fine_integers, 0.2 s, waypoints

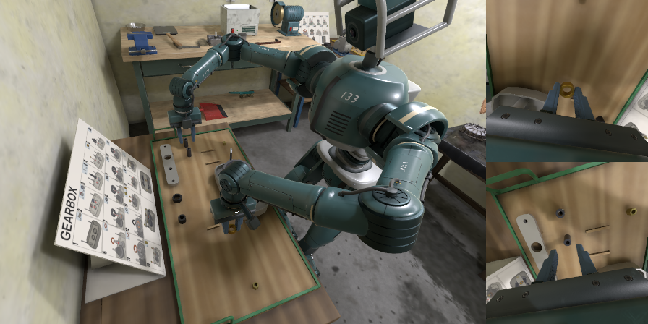R 522 -251 101, 0 0 -100, -100 0 0, 36. L 480 155 71, 0 0 -100, 100 0 1, 26. Base. Camera 622 505 676, -31 -67 -68, -93 36 7
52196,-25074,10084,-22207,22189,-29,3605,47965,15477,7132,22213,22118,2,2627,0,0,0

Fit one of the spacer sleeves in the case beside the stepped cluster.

52197,-25088,10082,-22201,22194,-2,3605,46717,12852,11186,22248,22127,-25,0,-11,7,-1
